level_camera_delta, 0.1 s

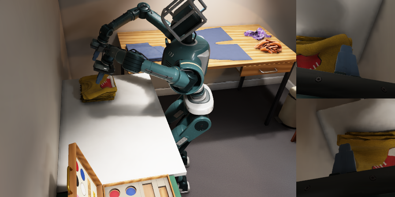R -314 907 1529, -43 90 -11, 87 44 20, 0. L -255 909 1276, -41 90 -10, -88 -43 -19, 0. Base. Camera 1100, 2 63 78, 100 -4 0

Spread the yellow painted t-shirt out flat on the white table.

R500513500 L500513500500500500501 B500500500
